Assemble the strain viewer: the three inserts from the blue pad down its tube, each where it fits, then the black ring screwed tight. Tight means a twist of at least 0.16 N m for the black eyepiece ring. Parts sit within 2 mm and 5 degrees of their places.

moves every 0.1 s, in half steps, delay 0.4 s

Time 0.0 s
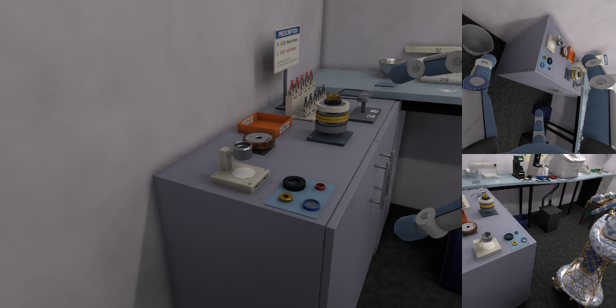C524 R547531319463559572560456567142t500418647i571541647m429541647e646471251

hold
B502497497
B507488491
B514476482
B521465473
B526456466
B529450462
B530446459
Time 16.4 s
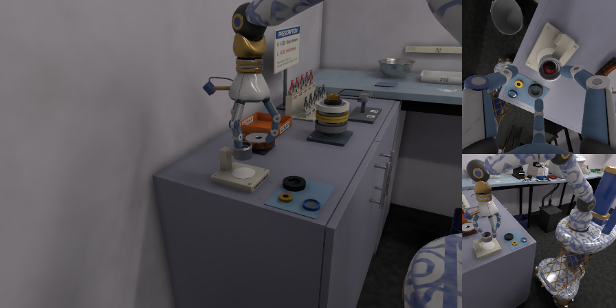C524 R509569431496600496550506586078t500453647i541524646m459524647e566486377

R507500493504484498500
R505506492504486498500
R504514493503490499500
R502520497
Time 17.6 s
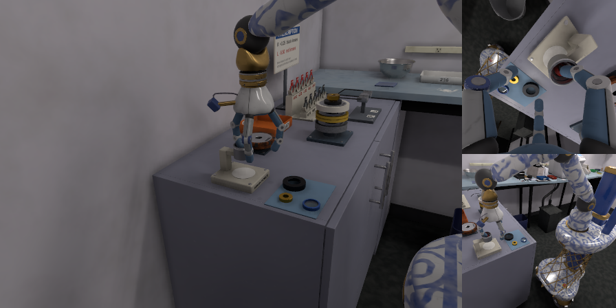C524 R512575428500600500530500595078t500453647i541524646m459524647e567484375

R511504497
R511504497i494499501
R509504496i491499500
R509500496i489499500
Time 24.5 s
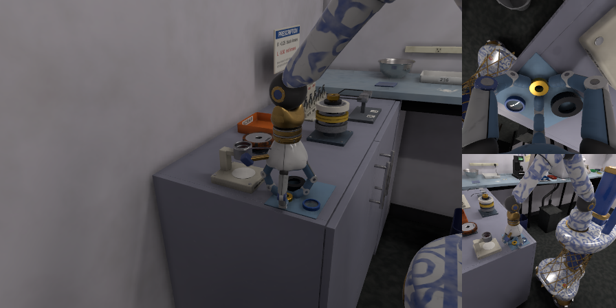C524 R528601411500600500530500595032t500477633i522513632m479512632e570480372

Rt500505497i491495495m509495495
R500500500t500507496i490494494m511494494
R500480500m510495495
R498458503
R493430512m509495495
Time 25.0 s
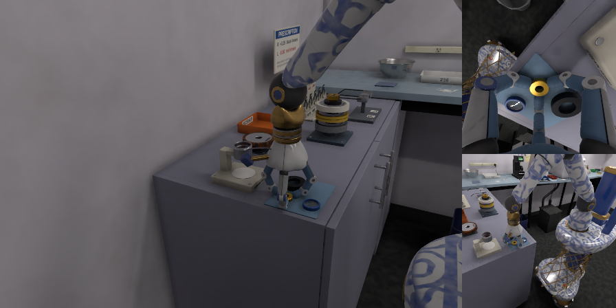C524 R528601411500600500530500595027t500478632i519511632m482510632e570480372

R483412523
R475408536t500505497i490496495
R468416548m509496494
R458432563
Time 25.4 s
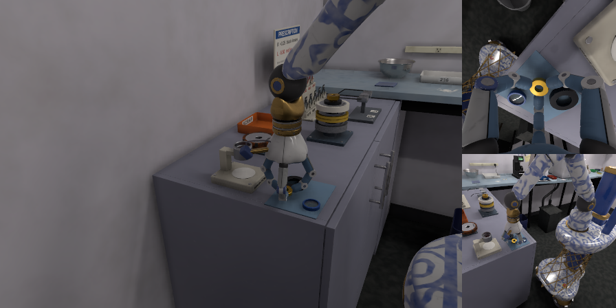C524 R528595412500600500530500595025t500480631i519510631m483509632e571478370

R450452573
R451474571
R457490561
R471500543
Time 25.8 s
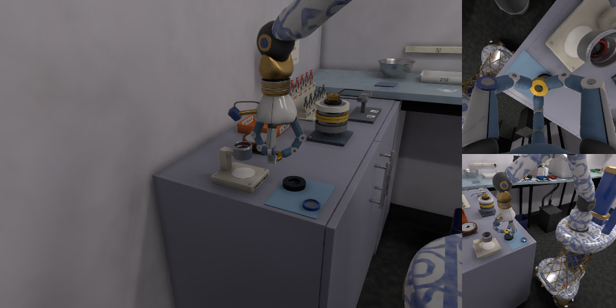C524 R522576421500600500531500595025t500480631i519510631m482509632e574476368

R481502526
R492500514
R496500507499500502500
R498500503
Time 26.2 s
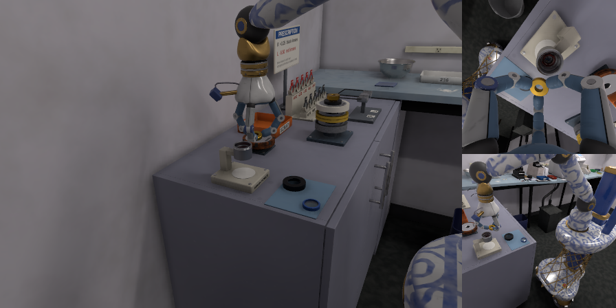C524 R513571435501600500531500595025t500480631i519510631m482509632e567485377

hold
hold
hold
hold
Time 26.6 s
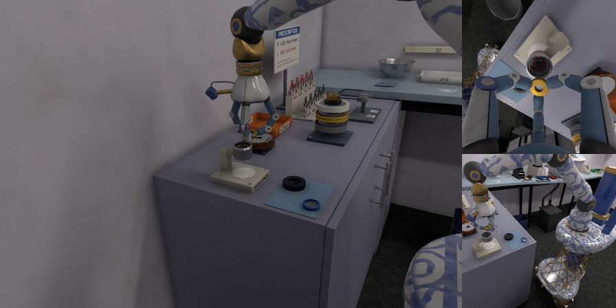C524 R511571437500600499531501595025t500480631i519510631m482509632e565489380

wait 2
R484506495497500501500
R469512493492500502500
R471516494492500502500
R485518498493500503500
R496512500
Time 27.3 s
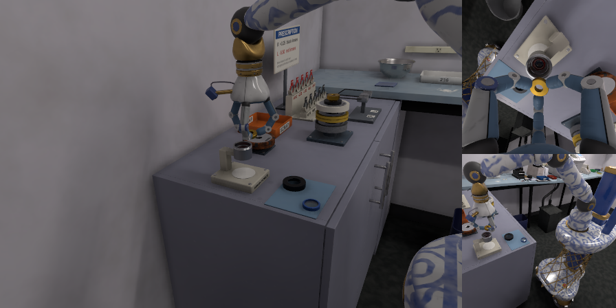C524 R511571437500600499531501595025t500480631i519510631m482509632e565489380

R498508499t500504498i492497496m508497496
R498504499t500501500i497499499m503499499
R500500500t500499500i501500500m499500500
Rt500498500i501501500m499501500
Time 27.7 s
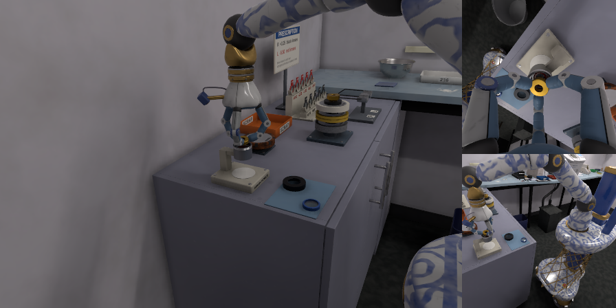C524 R506575436498600494530506595025t500480631i519510631m482509632e562494382

Rt500498500i501501500m499501500
Rt500497500i503502500m497502500
Rt500491501i507505501m492505500
Rm492505500
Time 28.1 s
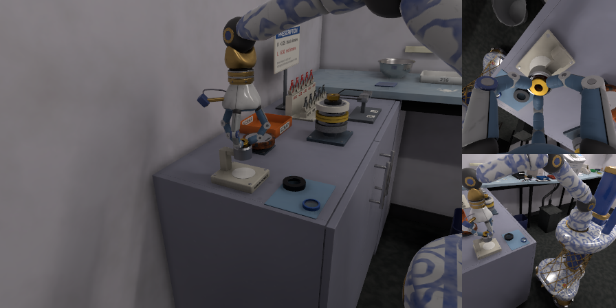C524 R506576436498600494530507595027t500479632i520510632m481509632e562494383

hold
hold
hold
hold
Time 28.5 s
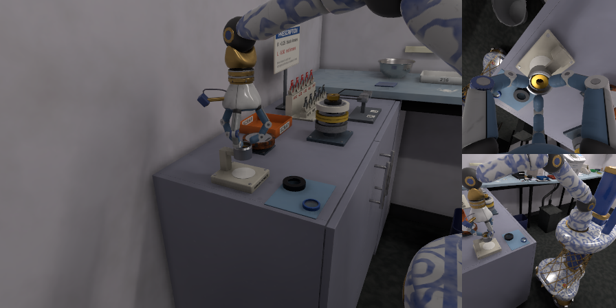C524 R506576436498600494530507595039t500472632i524513632m477513632e562494383

R506484494502500504500
R512472489507500507500
R524476477518500513500
R535492467525502520500
R542498463528502522500
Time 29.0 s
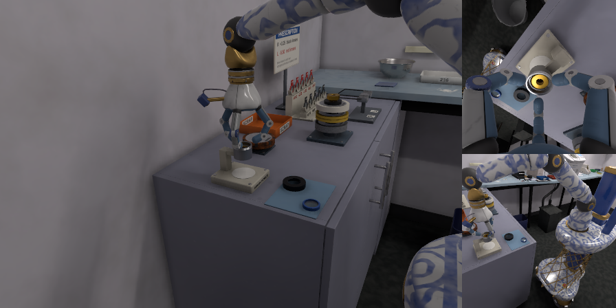C524 R506576436498600494530507595047t500469633i527515633m473515632e562494383

R543500461528502522500
R540502462528500522500
R543502461528500522500
R543502461527502524500
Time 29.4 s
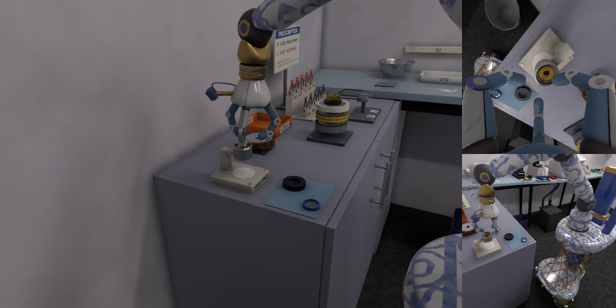C524 R510572432488599506531498595047t500469633i527515633m472515632e570481374

R544508459527502521500
R553522453519500512500
R557538446504500500500
R546544456489500488500
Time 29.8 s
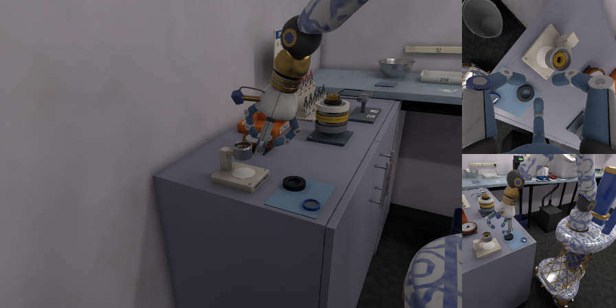C524 R518571424471592527533483593047t500469633i527515633m472515632e583468359

R532544471479500477500
R524544480472500473500
R522542480472500473500
R522542480472500473500
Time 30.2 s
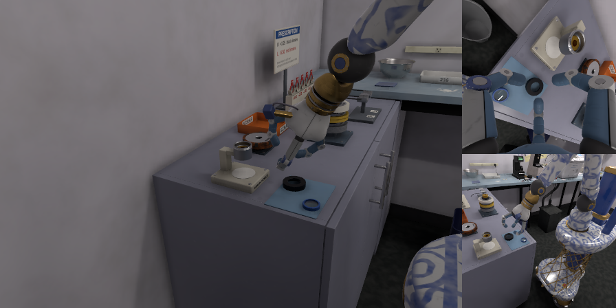C524 R529576414463584539535474590047t500469633i527515633m472515632e591464349

R521542482472500473500e470522545
R519538484475500475500e472522544
R516532486479500480500
R511520490485500486500
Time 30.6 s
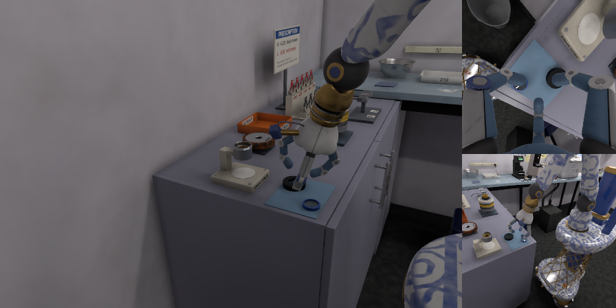C524 R535586408479595523532485594047t500469633i527515633m472515632e586466354

R506512494491500492500
R505506496495500497500
R502504497497500498500
hold
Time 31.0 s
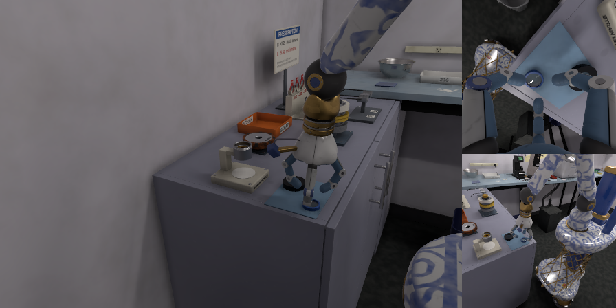C524 R540594404496600505530497595047t500469633i527515633m472515632e580470362

hold
hold
hold
hold
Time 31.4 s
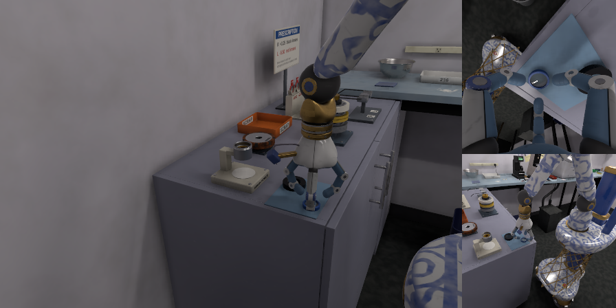C524 R541596403500600500530500595047t500469633i527515633m472515632e579472365

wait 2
R499510502
R497520501
R498524499
R500520500
R500512500
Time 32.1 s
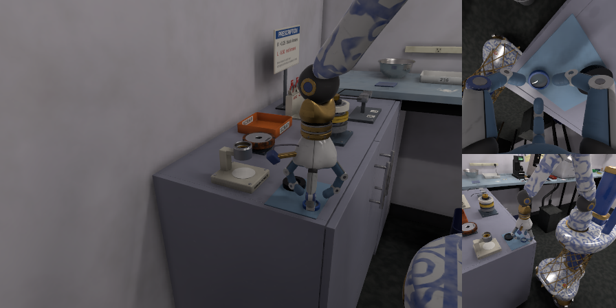C524 R541596403500600500530500595047t500469633i527515633m472515632e579472365

R500504500
Ri501501501m500501501
Rt500502500i498499501m502500501
Rt500504500i496498501m504498501
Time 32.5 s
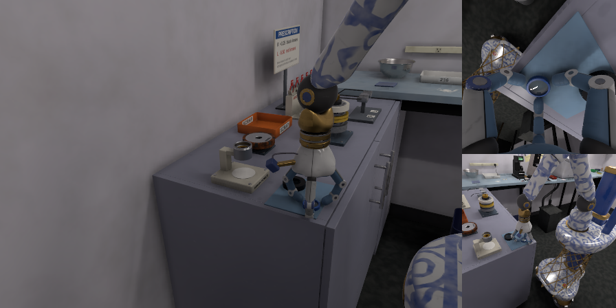C524 R541601403500600500530500595046t500469633i526515632m472515632e576474367

hold
R500504500500500500500t500505500i496498500m504498500
Rt500505500i496498500m505498500
Rt500504500i496498500
Rt500503500i496498500m504498500
Rt500499499i498499499m502499499
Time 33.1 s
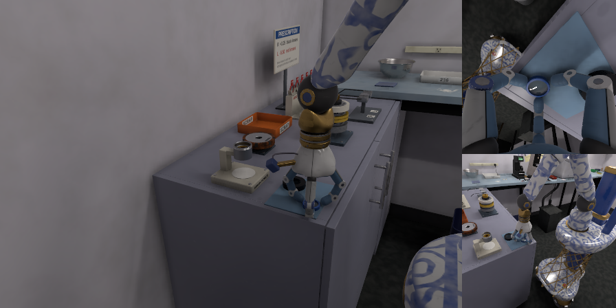C524 R541601403500600500530500595041t500472633i525514632m474514632e576474367

Rt500503498i494497497m506497497
Rt500506496i490494494m510495494
R499498497m510495495
R498482499
R494460506
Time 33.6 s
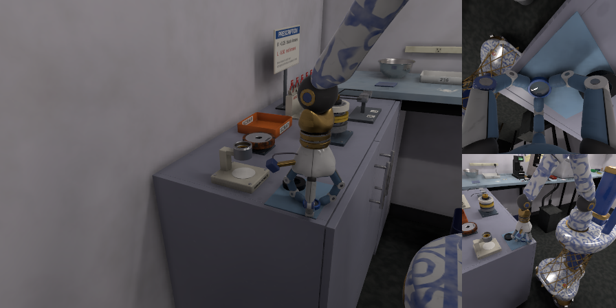C524 R541601403500600500530500595035t500475632i522513632m477513632e576474367

R483438520
R471422536m509495496
R460420546
R453426553
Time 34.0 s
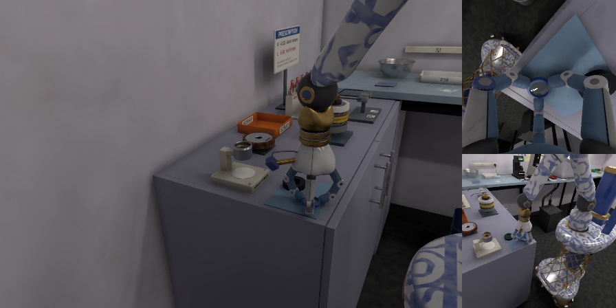C524 R540599403500600500530500595033t500476631i522512631m479512631e577474366

R448436562
R442448567
R437462571
R436474573
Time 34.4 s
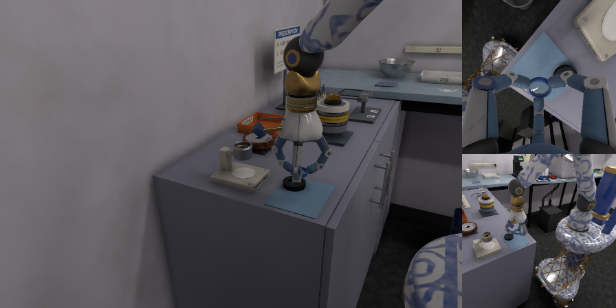C524 R534582411500600500530500595033t500476631i522512631m479512631e579471363

R443488566
R452498555
R467502538
R482502522
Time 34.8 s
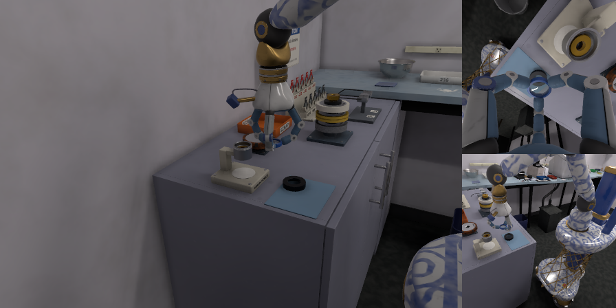C524 R521572426500600500530500595032t500476631i522512631m479512631e574477370

R491500511
R494500506
hold
hold
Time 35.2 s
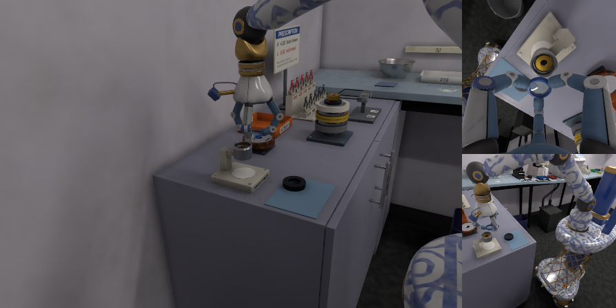C524 R512571436501600500530500595032t500476631i522512631m479512631e566487378

hold
hold
hold
hold
hold
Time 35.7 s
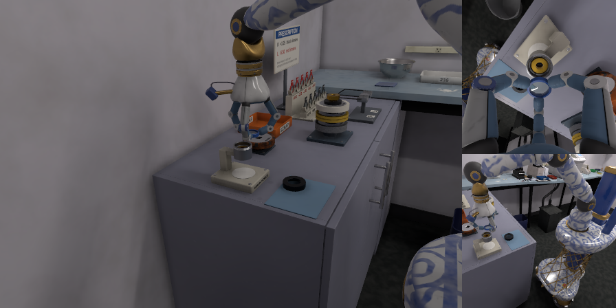C524 R511571437500600500530500595032t500476631i522512631m479512631e565488379

R483506497
R466514493
R469520493
R483518497
R494514499m509494495
R497508501t500504498i493497497m507496496
R500504500t500501499i497499499m502499499
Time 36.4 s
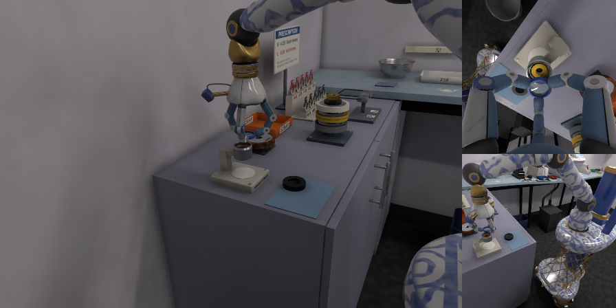C524 R508573437500600500530500595032t500476631i522512631m479512631e562490380

Rt500499500i501500500m500501500
Rt500499500i501501500m499501500
Rt500498500i501501500m499501500
Rt500498500i502501500m498501500
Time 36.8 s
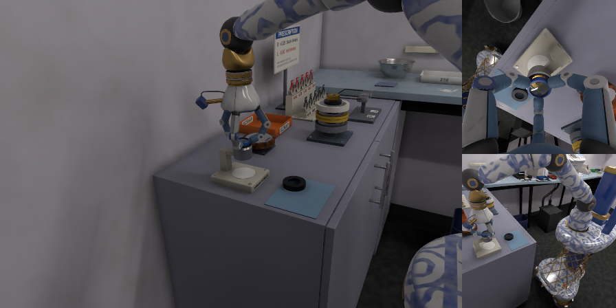C524 R505576436500600500530500595033t500476631i521512631m478511631e561492380

Rt500495500i504502500m496503500
Ri504503500
Rt500496501i503502501
Rm499501501
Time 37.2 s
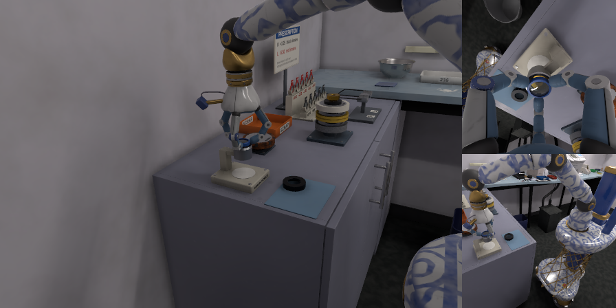C524 R505576436500600500530500595037t500474632i523513632m477513632e561492380

hold
Ri500501500
hold
hold
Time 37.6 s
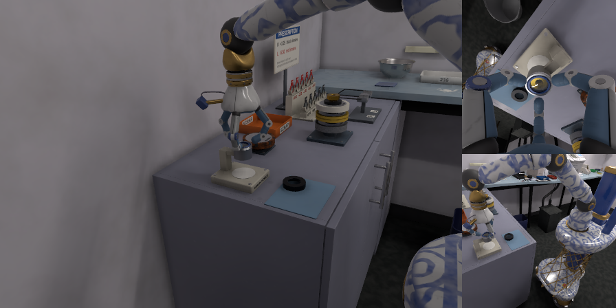C524 R505576436500600500530500595046t500469632i527515632m473516632e561492380

R500498500
R500496500
R500490500
R500484500
R500482500
R500488500
hold
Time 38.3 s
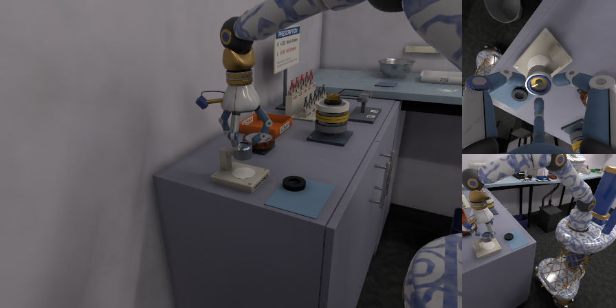C524 R505575436500600500530500595048t500468633i527516632m473516633e561492380

hold
hold
Rt500498502i502501502m498501502
Rt500488510i511506510m489506510
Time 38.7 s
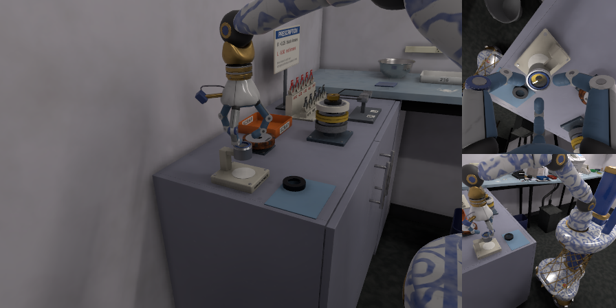C524 R505572436500600500530500595048t500468633i527516632m473516633e561491379

Rt500475514i527515515m473515515
Rt500458511i535520511m465520511
Ri530517504m470517504
Rt500478499i518511499m482511499
Rt500490498
hold
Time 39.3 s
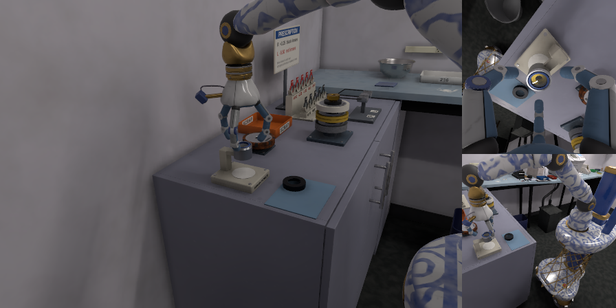C524 R505573436500600500530500595090t500449646i546527646m453527646e561491379

hold
hold
R504480498503500502500t500511500i495497500m505497500
R509464496507498504500t500513500i490494500m510494500
